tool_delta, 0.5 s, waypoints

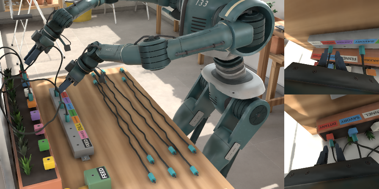R -436 542 1316, -66 71 -24, 35 0 -94, 24. L -300 623 1238, -70 71 6, -10 -1 -100, 24. Base. Camera 688, 0 46 89, 100 0 0

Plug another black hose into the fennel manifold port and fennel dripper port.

R516504420501515478500 L518545427501524522500 B499500500
